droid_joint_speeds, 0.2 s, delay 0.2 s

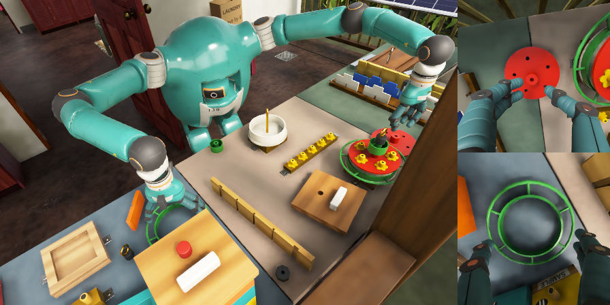R joints 114 79 -82 84 102 -88 -36, 572 -341 63, 0 0 -100, 39 92 0, 126, tips 0 -75 146, 12 74 147, -12 74 147. L joints 121 69 -92 57 -73 91 -77, 634 385 86, -1 0 -100, 0 -100 0, 33, tips 0 26 145, 12 -24 146, -12 -24 146. Torso joints 376. Base. Camera 996 -331 654, -67 25 -70, 44 89 -10

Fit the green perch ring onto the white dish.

[0.00, 0.00, 0.00, 0.00, 0.00, 0.00, 0.00, 0.00, 0.000, 0.000, 0.000, 0.000, 0.000, 0.000, 0.000, 0.000, 0.000, 0.00, 0.00, 0.00, -0.01, 0.00, 0.00, 0.00, 0.73, 0.000, 0.000, 0.000, 0.000, 0.000, 0.000, 0.000, 0.000, 0.000, 0.000, 0.000, 0.000, 0.00]
